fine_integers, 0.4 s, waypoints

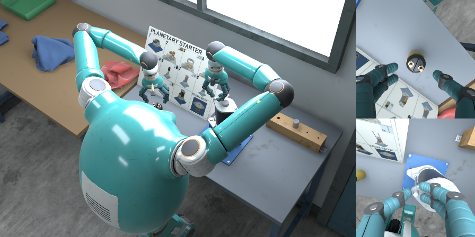R 396 -54 237, 0 0 -100, 28 -96 0, 13, tips 0 -15 145, 12 14 146, -12 15 146. L 308 210 122, 1 0 -100, -65 76 0, 62, tips 0 40 146, 12 -39 147, -12 -39 147. Base. Camera -500 -706 1465, 45 44 -78, 63 -77 -8
39599,-5447,23665,-31093,-4437,18,1296,0,-1548,14492,1152,1420,14635,-1152,1497,14612,30808,21036,12157,-10868,29395,30,6195,0,3996,14580,1151,-3894,14650,-1152,-3924,14657,0,0,0

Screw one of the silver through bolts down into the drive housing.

39219,-5000,23631,-25652,-18138,47,1295,0,-1561,14490,1152,1457,14645,-1152,1511,14607,30838,21053,12144,-10870,29400,33,6255,0,4026,14583,1151,-3930,14653,-1151,-3991,14664,-65,-6,1
